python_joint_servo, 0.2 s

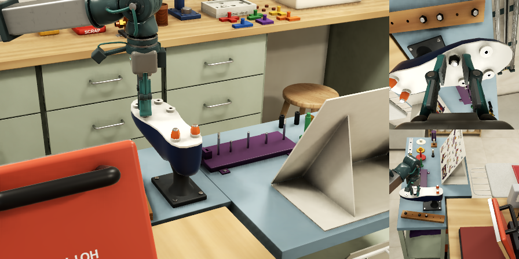R joints 44 102 187 186 0 -102 153, 640 -563 169, 0 0 -100, 28 96 0, 26. Torso joints 648. Base. Camera 215 -1620 667, 41 80 -44, 89 -46 1
arm.servo_j([0.763, 1.775, 0.187, 0.186, 0.001, -1.775, 2.662])
arm.gripper.move(0.026)
torso.move(0.648)
base.move(0.000, 0.000, 0.000)

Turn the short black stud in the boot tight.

arm.servo_j([0.763, 1.775, 0.187, 0.187, 0.001, -1.775, 2.043])
